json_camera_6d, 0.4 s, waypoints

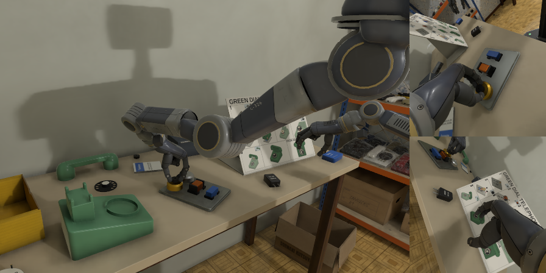R 390 46 1034, -25 77 59, -92 -38 11, 63, tips 14 7 125, 24 85 125, 6 86 126, -9 40 66, -21 39 59. L -97 133 902, -5 94 34, -88 11 -45, 17, tips 14 -31 124, 24 -63 125, 6 -63 125, -10 -42 57, -22 -42 51. Base. Camera 489, 5 -94 -34
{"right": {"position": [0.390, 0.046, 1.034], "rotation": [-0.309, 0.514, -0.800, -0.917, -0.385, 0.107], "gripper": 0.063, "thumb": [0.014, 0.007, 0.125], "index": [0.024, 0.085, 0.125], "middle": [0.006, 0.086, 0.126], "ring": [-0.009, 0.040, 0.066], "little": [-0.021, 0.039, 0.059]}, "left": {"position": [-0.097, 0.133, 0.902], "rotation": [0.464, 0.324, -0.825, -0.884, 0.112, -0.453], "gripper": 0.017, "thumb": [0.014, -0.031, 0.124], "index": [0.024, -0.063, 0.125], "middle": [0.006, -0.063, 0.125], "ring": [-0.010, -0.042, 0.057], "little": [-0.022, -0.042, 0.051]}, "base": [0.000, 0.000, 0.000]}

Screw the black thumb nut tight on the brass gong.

{"right": {"position": [0.390, 0.046, 1.033], "rotation": [-0.309, 0.514, -0.800, -0.917, -0.386, 0.107], "gripper": 0.063, "thumb": [0.015, 0.007, 0.125], "index": [0.024, 0.086, 0.125], "middle": [0.006, 0.086, 0.126], "ring": [-0.010, 0.040, 0.066], "little": [-0.021, 0.040, 0.060]}, "left": {"position": [-0.096, 0.132, 0.901], "rotation": [0.481, 0.320, -0.816, -0.875, 0.120, -0.469], "gripper": 0.023, "thumb": [0.014, -0.027, 0.124], "index": [0.024, -0.067, 0.125], "middle": [0.006, -0.066, 0.125], "ring": [-0.011, -0.042, 0.057], "little": [-0.022, -0.042, 0.051]}, "base": [0.000, 0.000, 0.000]}
